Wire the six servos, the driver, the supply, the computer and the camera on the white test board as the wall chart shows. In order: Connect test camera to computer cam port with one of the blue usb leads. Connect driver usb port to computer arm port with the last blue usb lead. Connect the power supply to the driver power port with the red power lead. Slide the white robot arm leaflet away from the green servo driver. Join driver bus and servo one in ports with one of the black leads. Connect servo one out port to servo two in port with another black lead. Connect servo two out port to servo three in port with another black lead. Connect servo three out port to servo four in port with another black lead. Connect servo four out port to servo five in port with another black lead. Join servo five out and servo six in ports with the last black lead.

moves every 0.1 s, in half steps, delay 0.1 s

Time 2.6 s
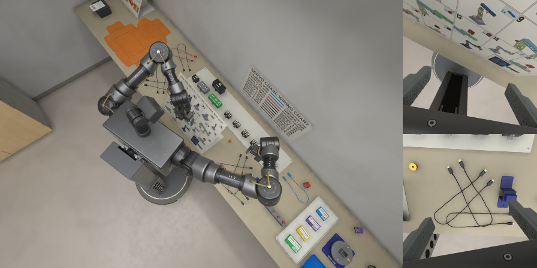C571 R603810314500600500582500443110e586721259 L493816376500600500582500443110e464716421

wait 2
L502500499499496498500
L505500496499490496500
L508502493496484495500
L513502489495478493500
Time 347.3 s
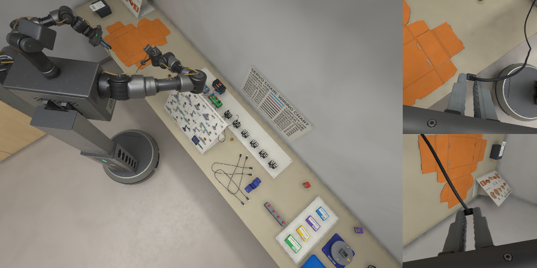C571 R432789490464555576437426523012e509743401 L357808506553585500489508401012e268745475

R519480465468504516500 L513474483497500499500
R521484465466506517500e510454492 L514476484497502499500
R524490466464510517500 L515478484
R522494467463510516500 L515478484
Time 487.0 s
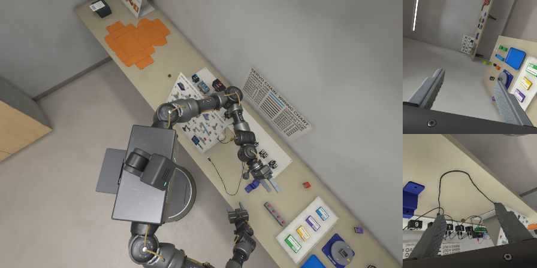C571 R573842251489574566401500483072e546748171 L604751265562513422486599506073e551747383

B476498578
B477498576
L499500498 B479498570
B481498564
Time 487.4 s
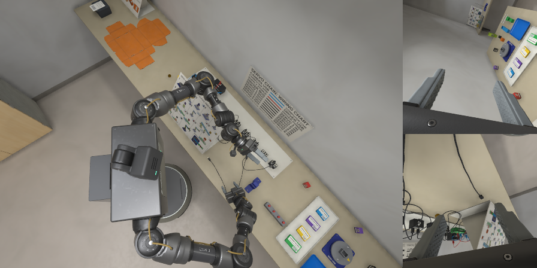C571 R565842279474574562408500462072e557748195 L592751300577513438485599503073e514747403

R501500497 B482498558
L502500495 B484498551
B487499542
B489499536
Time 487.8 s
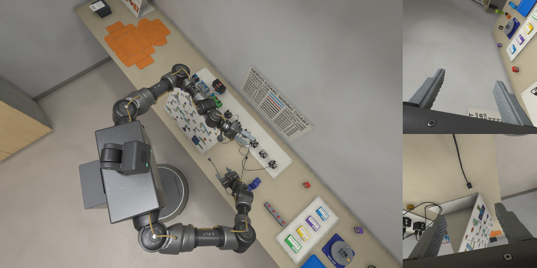C571 R555842299464574556416500446072e561748214 L578751324587513452485599500073e484747412

B492499529
B494499522
R501500497 L502500499500502500500 B497499512
L503500497
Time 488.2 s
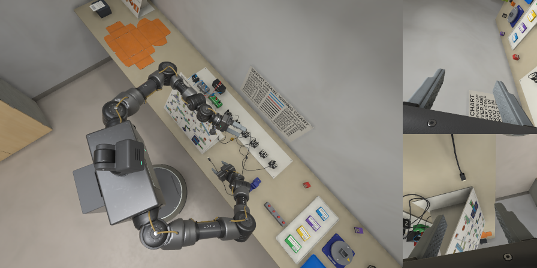C571 R549842307459574553420500439072e563748224 L570751334591513460485599499073e469747414

hold
hold
hold
hold
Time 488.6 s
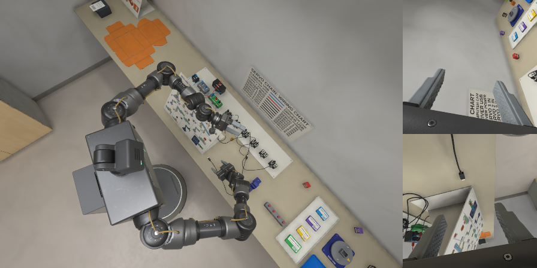C571 R549842308459574553421500439072e563748224 L569751334591513460485599499073e467747414

R493516511 B500500500
R487534524
R479556537
R478564546501500497500
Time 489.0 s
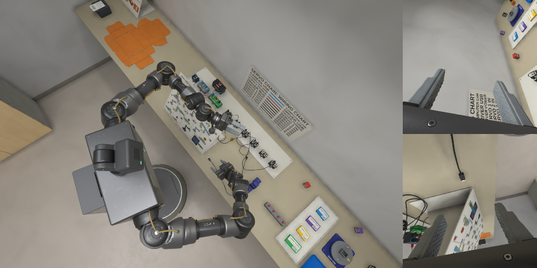C571 R547845310459574553421500439072e562750227 L569751335591513460485599499073e467747414

R478564544499500498500
R482552538
R487538528
R490526519
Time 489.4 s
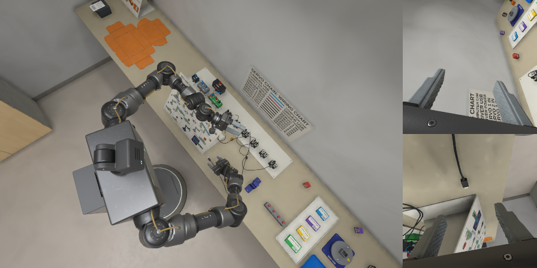C571 R544857319459574553421500438072e556760238 L569751335591513460485599499073e467747414

R496512508
R498506501
hold
hold
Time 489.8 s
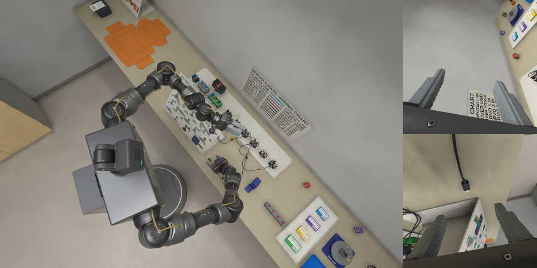C571 R542861321459574553421500439072e554763241 L569751335591513460485599499073e467747414

hold
R495508508500500500460
R489518517500500500460
R484528521500500500460
R484530521500502500469
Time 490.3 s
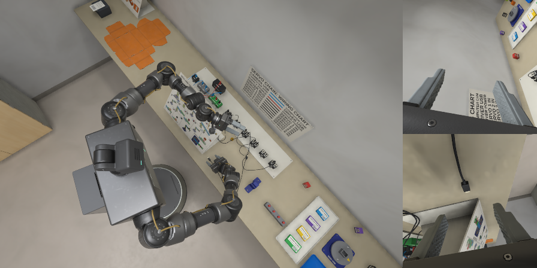C571 R541863322459574553421500439061e552765243 L569751334591513460485599499073e467747414

R483534519
R487534517
R491534512
R495532508
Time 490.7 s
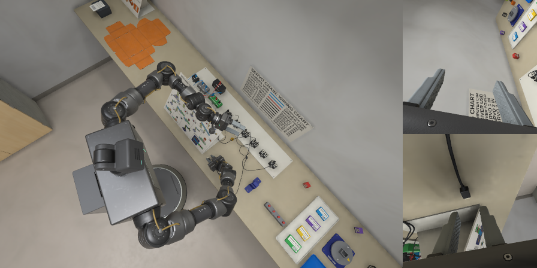C571 R538869326459574553421500439030e547770248 L569751335591513460485599499073e467747414

R497528503
R497522503
R499516503
R501510502
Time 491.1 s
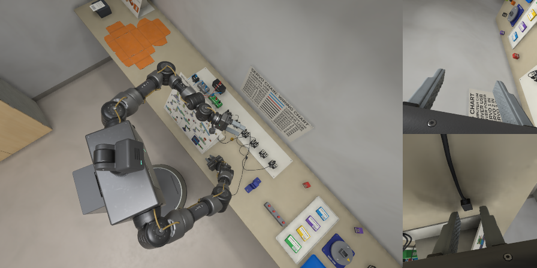C571 R537875328459574553421500439030e542775252 L569751335591513460485599499073e467747414

R500506500
hold
hold
R500502500500500500470
hold
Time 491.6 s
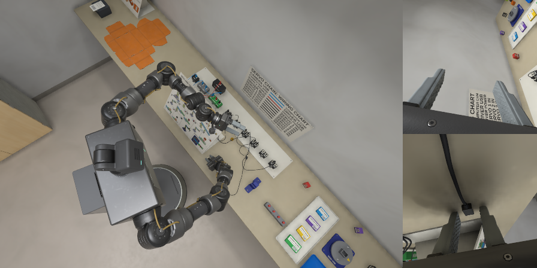C571 R537876328459574553421500439030e541776253 L569751335591513460485599499073e467747414

hold
hold
hold
hold
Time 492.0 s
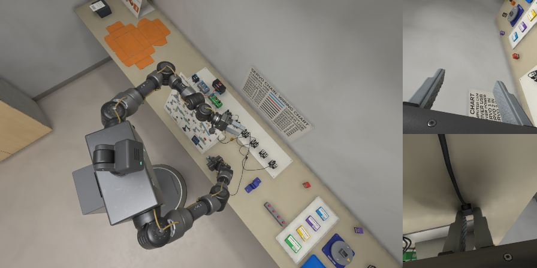C571 R537876328459574553421500439012e541776253 L569751334591513460485599499073e467747414

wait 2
R500486500
R501468497500502500500
R505444492
R508426487501504502500
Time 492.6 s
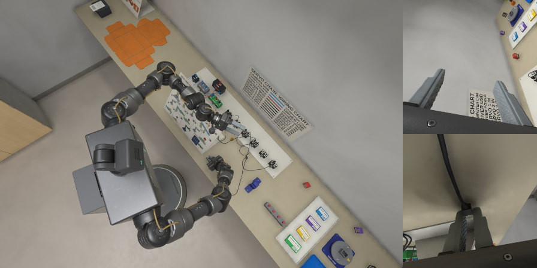C571 R537874328460574553420500440012e543774251 L569751335591513460485599499073e467747414

R511414477501506502500
R511408473501506502500
R514402467500508500500
R516396462500510500500
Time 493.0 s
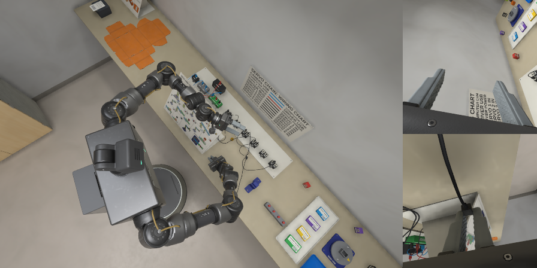C571 R539858324462574555418500443012e555762239 L569751335591513460485599499073e467747414

R518396455500510500500
R520402448501510502500
R521408439501510502500
R522414430501510502500
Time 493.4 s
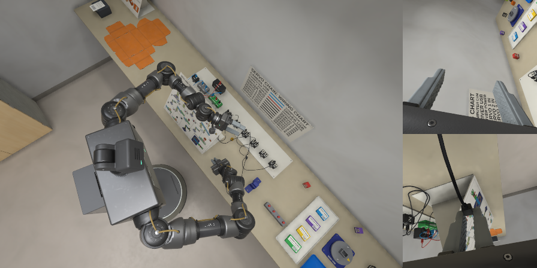C571 R543837315466574558414501449012e563748223 L569751335591513460485599499073e467747414

R521420424501510502500
R521426418498510501500
R521432412498510501500
R520434408500510500500
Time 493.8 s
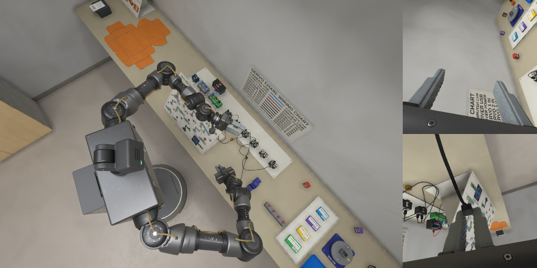C571 R548820300471574560410500456012e564736203 L569751335591513460485599499073e467747414

R519440406501512502500e473452395
R520442403501512502500e468452399
R520446401501512502500
R516452398500512500500
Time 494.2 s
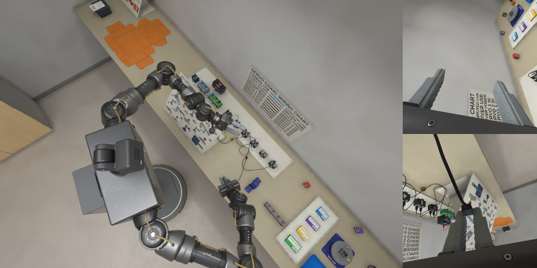C571 R552807281476574563407500464012e559726182 L569751335591513460485599499073e467747414

R516454396498514501500
R514460393498514501500
R512466392500516500500
R509472390500516500500e416486409
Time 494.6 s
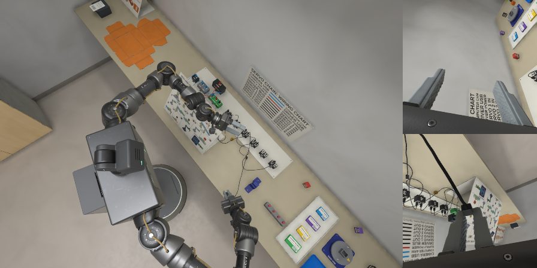C571 R555798260482574565404500473012e547721161 L569751335591513460485599499073e467747414

R507478389499516503500
R505484390499518503500
R505492402500516500500
R505496420500512500500
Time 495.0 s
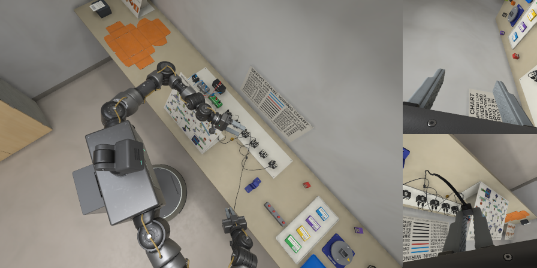C571 R557793238489574566401500485012e529720143 L569751335591513460485599499073e467747414

R503498439498508501500
R502500459498508501500
R501500480
hold
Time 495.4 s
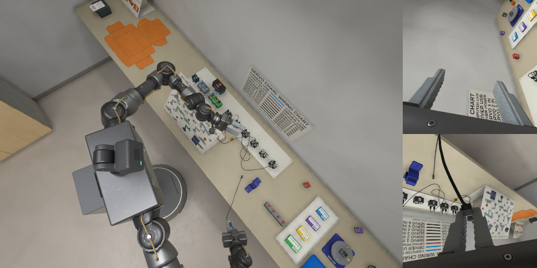C571 R557792224494574567400500492012e517722136 L569751334591513460485599499073e467747414

hold
hold
hold
hold
